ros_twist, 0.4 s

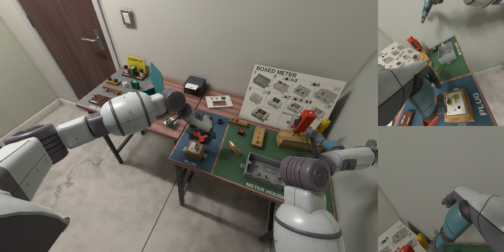R 538 -396 276, 86 -30 -41, -21 -95 24, 119, tips 21 -14 152, 30 130 154, 6 130 155. L 586 70 80, 0 -4 -100, -13 99 -4, 7, tips 24 -39 133, 26 -78 136, 9 -54 93. Camera 102 18 726, 64 15 -75, 22 -97 0

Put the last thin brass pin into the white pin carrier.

right_twist: {linear: {x: 0.000, y: -0.001, z: 0.000}, angular: {x: 0.00, y: 0.00, z: 0.00}}
right_gripper: {position: 0.119}
right_thumb: {thumb_x: 0.000, thumb_y: 0.000, thumb_z: 0.000}
right_index: {index_x: 0.000, index_y: 0.000, index_z: 0.000}
right_middle: {middle_x: 0.000, middle_y: 0.000, middle_z: 0.000}
left_twist: {linear: {x: 0.002, y: -0.007, z: 0.001}, angular: {x: 0.01, y: 0.00, z: 0.00}}
left_gripper: {position: 0.007}
left_thumb: {thumb_x: 0.000, thumb_y: 0.000, thumb_z: 0.000}
left_index: {index_x: 0.000, index_y: 0.000, index_z: 0.000}
left_middle: {middle_x: 0.000, middle_y: 0.000, middle_z: 0.000}
